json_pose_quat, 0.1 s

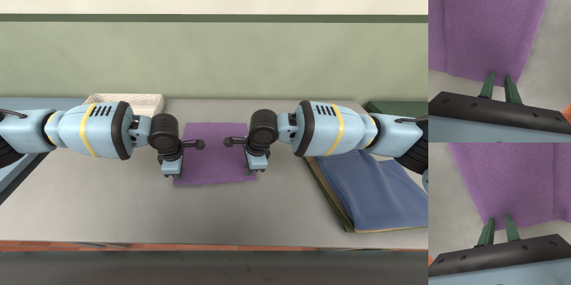R 461 -125 20, 0 0 -100, 100 4 0, 23. L 447 122 20, 1 0 -100, -100 -3 -1, 22. Base. Head 0 50. Camera 200 0 481, 64 0 -77, 0 -100 0
{"right": {"position": [0.461, -0.125, 0.020], "rotation": [0.002, -0.693, -0.721, 0.001], "gripper": 0.023}, "left": {"position": [0.447, 0.122, 0.020], "rotation": [0.002, -0.719, 0.695, -0.002], "gripper": 0.022}, "base": [0.000, 0.000, 0.000], "head": [-0.001, 0.873]}

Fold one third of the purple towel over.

{"right": {"position": [0.448, -0.122, 0.018], "rotation": [0.005, -0.710, -0.704, 0.004]}, "left": {"position": [0.447, 0.126, 0.018], "rotation": [0.002, -0.704, 0.710, -0.003]}}
